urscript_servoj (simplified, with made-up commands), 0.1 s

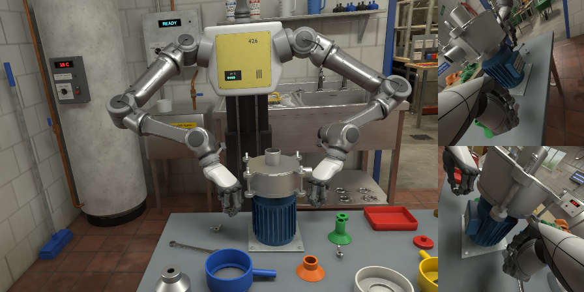R joints 50 41 -79 105 32 -46 44, 595 -45 98, -1 0 -100, 70 71 -1, 9, tips 16 36 134, 26 62 135, 7 61 136, -11 47 60. L joints 18 60 -56 120 34 -42 21, 493 235 65, -1 0 -100, -71 71 1, 9, tips 16 -38 134, 26 -64 135, 6 -62 135, -11 -47 60. Torso joints 820. Base. Camera 1456 42 602, -94 -12 -32, -10 99 -7
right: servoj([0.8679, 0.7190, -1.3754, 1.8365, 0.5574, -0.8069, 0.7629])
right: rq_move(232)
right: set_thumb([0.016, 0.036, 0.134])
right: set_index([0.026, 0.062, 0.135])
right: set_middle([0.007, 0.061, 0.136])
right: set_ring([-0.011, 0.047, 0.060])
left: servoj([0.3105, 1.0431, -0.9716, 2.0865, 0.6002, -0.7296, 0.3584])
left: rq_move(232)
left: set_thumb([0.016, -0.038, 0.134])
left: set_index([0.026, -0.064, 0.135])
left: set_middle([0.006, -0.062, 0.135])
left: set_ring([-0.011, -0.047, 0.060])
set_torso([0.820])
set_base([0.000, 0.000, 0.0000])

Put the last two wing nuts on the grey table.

right: servoj([0.8020, 0.6639, -1.3858, 1.7243, 0.4923, -0.7352, 0.7426])
right: rq_move(255)
right: set_thumb([0.016, 0.052, 0.129])
right: set_index([0.024, 0.054, 0.132])
right: set_middle([0.006, 0.053, 0.132])
right: set_ring([-0.011, 0.046, 0.061])
left: servoj([0.2822, 0.9887, -0.9880, 1.9995, 0.5595, -0.6788, 0.3289])
left: rq_move(255)
left: set_thumb([0.016, -0.052, 0.129])
left: set_index([0.025, -0.057, 0.132])
left: set_middle([0.006, -0.055, 0.132])
left: set_ring([-0.011, -0.046, 0.060])
set_base([0.000, 0.000, 0.0001])
